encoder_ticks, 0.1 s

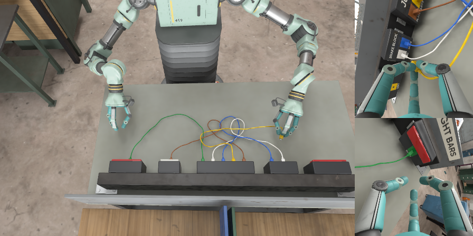R joints 40 45 -28 120 64 -106 135, 596 -308 995, 77 -4 -63, 27 -88 39, 29, tips 0 -23 147, 19 11 147, -20 11 147. L joints 33 63 -31 96 82 -46 69, 619 400 945, 78 -30 -54, -57 -71 -43, 6, tips 0 14 146, 4 -2 141, -13 -7 146. Torso joints 366. Base. Camera 1026 32 1988, -42 -7 -90, -2 100 -7
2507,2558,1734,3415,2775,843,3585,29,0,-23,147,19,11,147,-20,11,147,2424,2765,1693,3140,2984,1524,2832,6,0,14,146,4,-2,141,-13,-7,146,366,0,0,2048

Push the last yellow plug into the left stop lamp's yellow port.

2507,2558,1734,3415,2775,842,3585,29,0,-22,147,20,12,147,-20,12,147,2433,2771,1710,3045,2977,1545,2823,0,0,5,142,4,-1,141,-5,3,140,366,0,0,2048
